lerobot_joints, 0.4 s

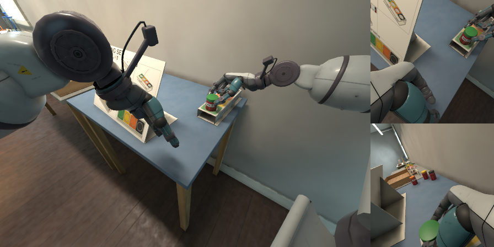R joints 125 114 -94 127 108 -27 40, 554 -476 102, 30 72 -63, 92 -39 1, 29, tips 22 23 153, 22 87 155, 9 56 79. L joints 126 21 -76 122 -82 80 -86, 449 -181 140, -66 -21 -72, -74 32 59, 4, tips 21 -41 153, 24 -76 155, 9 -55 93. Torso joints 274. Base. Head -40 42. Camera 244 -54 409, 57 -48 -67, -64 -77 0
{"right_j1.pos": 125.0, "right_j2.pos": 114.1, "right_j3.pos": -94.2, "right_j4.pos": 126.5, "right_j5.pos": 107.8, "right_j6.pos": -26.8, "right_j7.pos": 40.1, "right_grip.pos": 24, "right_thumb_x.pos": 21.6, "right_thumb_y.pos": 22.6, "right_thumb_z.pos": 153.2, "right_index_x.pos": 22.2, "right_index_y.pos": 87.3, "right_index_z.pos": 154.6, "right_middle_x.pos": 8.9, "right_middle_y.pos": 55.8, "right_middle_z.pos": 78.7, "left_j1.pos": 126.0, "left_j2.pos": 21.2, "left_j3.pos": -76.2, "left_j4.pos": 121.5, "left_j5.pos": -82.4, "left_j6.pos": 80.3, "left_j7.pos": -85.9, "left_grip.pos": 4, "left_thumb_x.pos": 20.9, "left_thumb_y.pos": -40.6, "left_thumb_z.pos": 153.4, "left_index_x.pos": 23.7, "left_index_y.pos": -75.9, "left_index_z.pos": 155.2, "left_middle_x.pos": 8.7, "left_middle_y.pos": -54.6, "left_middle_z.pos": 92.8, "t1.pos": 273.9, "forward.pos": 0.0, "left.pos": 0.0, "turn_left.pos": 0.0, "pan.pos": -40.1, "tilt.pos": 42.1}

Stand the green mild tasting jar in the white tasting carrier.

{"right_j1.pos": 125.0, "right_j2.pos": 113.7, "right_j3.pos": -97.7, "right_j4.pos": 126.2, "right_j5.pos": 107.2, "right_j6.pos": -24.1, "right_j7.pos": 38.3, "right_grip.pos": 11, "right_thumb_x.pos": 24.6, "right_thumb_y.pos": 44.7, "right_thumb_z.pos": 149.1, "right_index_x.pos": 25.1, "right_index_y.pos": 66.5, "right_index_z.pos": 149.6, "right_middle_x.pos": 8.9, "right_middle_y.pos": 55.8, "right_middle_z.pos": 78.6, "left_j1.pos": 125.9, "left_j2.pos": 21.2, "left_j3.pos": -76.3, "left_j4.pos": 121.6, "left_j5.pos": -82.5, "left_j6.pos": 80.2, "left_j7.pos": -85.9, "left_grip.pos": 4, "left_thumb_x.pos": 20.8, "left_thumb_y.pos": -40.6, "left_thumb_z.pos": 153.7, "left_index_x.pos": 23.7, "left_index_y.pos": -75.9, "left_index_z.pos": 155.3, "left_middle_x.pos": 8.7, "left_middle_y.pos": -54.6, "left_middle_z.pos": 92.0, "t1.pos": 275.0, "forward.pos": 0.0, "left.pos": 0.1, "turn_left.pos": 0.0, "pan.pos": -40.0, "tilt.pos": 42.1}
